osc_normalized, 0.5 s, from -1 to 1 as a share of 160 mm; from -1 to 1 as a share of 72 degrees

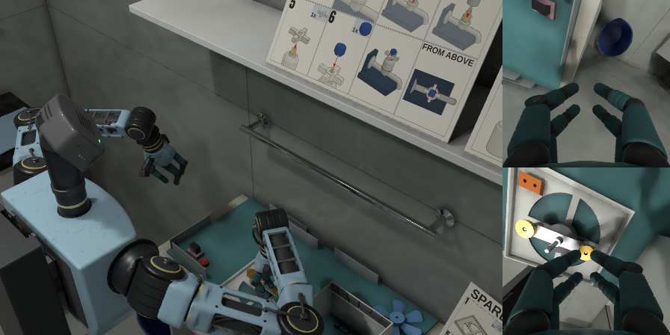R 407 -204 72, 0 0 -100, 42 -91 0, 12, tips 19 -14 132, 19 13 131, -19 13 131, -19 -13 131. L 447 234 179, 33 0 -94, -35 93 -13, 20, tips 18 18 131, 19 -18 131, -19 -17 131, -19 18 131. Camera -334 -983 1264, 53 60 -60, 72 -69 -5

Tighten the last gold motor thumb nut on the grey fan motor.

[0.079, -0.055, 0.001, 0.003, 0.003, 0.698, 0.82, -0.001, 0.020, -0.009, 0.000, 0.000, 0.000, 0.000, 0.000, 0.000, 0.000, 0.000, 0.000, -0.001, 0.002, 0.001, 0.000, 0.000, 0.000, 0.64, 0.000, 0.000, 0.000, 0.000, 0.000, 0.000, 0.000, 0.000, 0.000, 0.000, 0.000, 0.000]
